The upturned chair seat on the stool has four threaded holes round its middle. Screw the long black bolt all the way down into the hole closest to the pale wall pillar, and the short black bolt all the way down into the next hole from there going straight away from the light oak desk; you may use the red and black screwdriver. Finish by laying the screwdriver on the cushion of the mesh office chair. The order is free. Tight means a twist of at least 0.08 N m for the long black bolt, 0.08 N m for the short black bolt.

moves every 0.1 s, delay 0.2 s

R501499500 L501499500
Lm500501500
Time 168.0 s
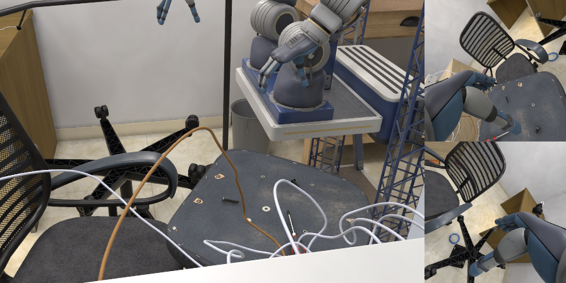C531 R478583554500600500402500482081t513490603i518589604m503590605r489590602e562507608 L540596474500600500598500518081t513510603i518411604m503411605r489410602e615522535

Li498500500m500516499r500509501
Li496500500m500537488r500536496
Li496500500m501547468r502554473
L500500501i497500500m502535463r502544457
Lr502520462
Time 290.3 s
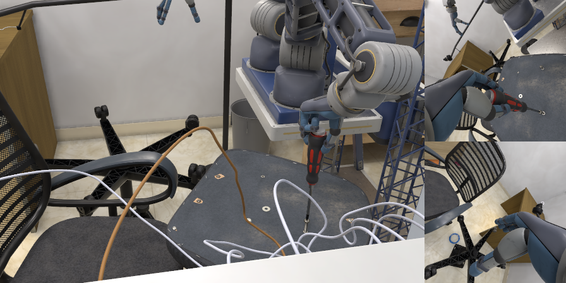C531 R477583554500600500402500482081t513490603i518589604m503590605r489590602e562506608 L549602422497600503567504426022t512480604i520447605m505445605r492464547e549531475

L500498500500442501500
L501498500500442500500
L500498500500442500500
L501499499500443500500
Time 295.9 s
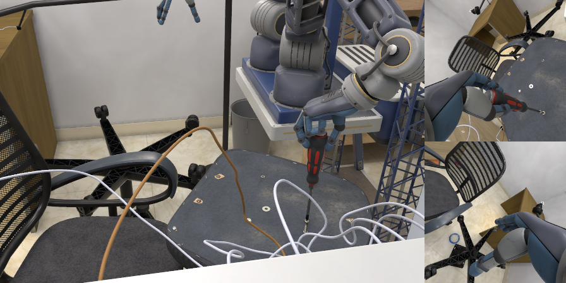C531 R478583554500600500402500482081t513490603i518589604m503590605r489590602e562506608 L549602421495600500598504482022t512480604i520447605m505445605r492464547e550523485

L501499500500443500500
L501499500500442500500
L501499500499446500500
L502499500499466500500
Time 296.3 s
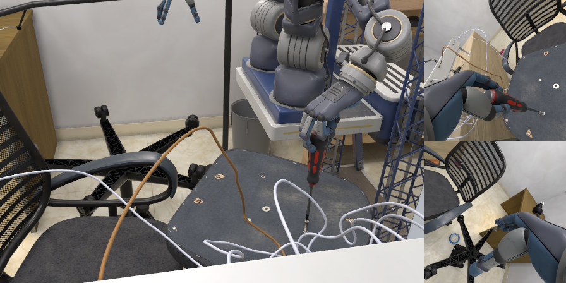C531 R478583554500600500402500482081t513490603i518589604m503590605r489590602e562506608 L549602421497600497577504564022t512480604i520447605m505445605r492464547e548513504

L501500500500492500500
L500501499500523499500
L500500500499547499500e504513466
L501500501499557500500
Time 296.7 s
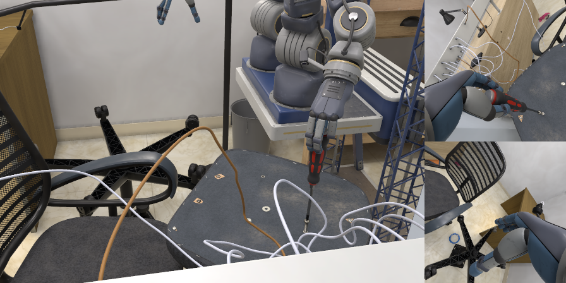C531 R478583554500600500402500482081t513490603i518589604m503590605r489590602e562506608 L549602421498600496551505586021t512480604i520447605m505445605r492464547e548512507

R501499500 L502500501500559500500
L502500501501559500500
L502500501501559500500
L501500501500558501500
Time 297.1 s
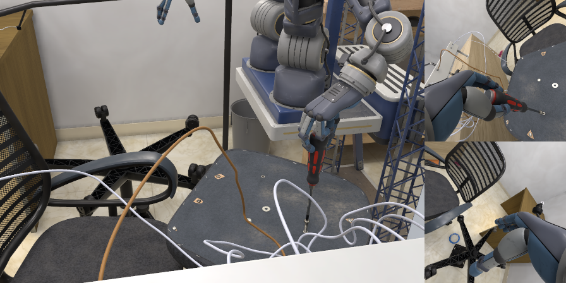C531 R478583554500600500402500482081t513490603i518589604m503590605r489590602e562506608 L549602421496600497598504520022t512480604i520447605m505445605r492464547e550521488

L501500501500558501500
L502500501500558500500
L502500501500554500500
L501499501500534500500
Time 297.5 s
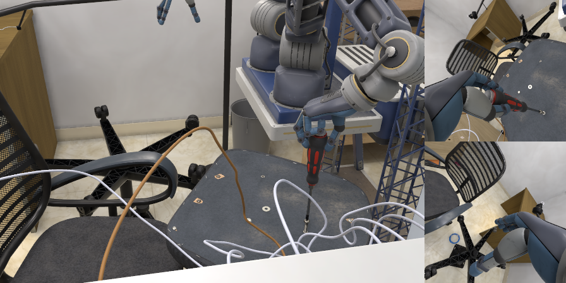C531 R478583554500600500402500482081t513490603i518589604m503590605r489590602e562506608 L549602421496600502578504438021t512480604i520447605m505445605r492464547e549532474

L500498500500508500500
L500498501500477500500t502478493
L500498501500454500500e511483515
L500498500500443500500
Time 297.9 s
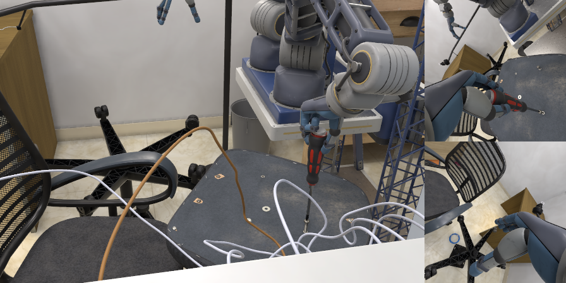C531 R478583554500600500402500482081t513490603i518589604m503590605r489590602e562506608 L549602421497600503552504415022t512480604i520447605m505445605r492464547e548534473

L500498500500442500500
L500498500500442501500
L500498500499442501500
L501498500499442500500
